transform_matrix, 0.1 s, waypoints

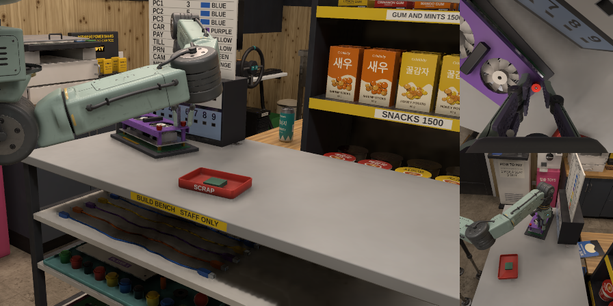R 762 146 92, 0 0 -100, 64 -77 -1, 22. Base. Camera -123 -876 400, 69 66 -29, 70 -72 4
matrix: 0.771 0.637 -0.004 0.762 0.637 -0.771 0.004 0.146 0.000 -0.006 -1.000 0.092; gripper: 0.022
base: 0.000 0.000 0.000

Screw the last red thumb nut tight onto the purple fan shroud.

matrix: 0.124 0.992 -0.004 0.762 0.992 -0.124 0.004 0.145 0.004 -0.005 -1.000 0.091
base: -0.001 0.000 0.000
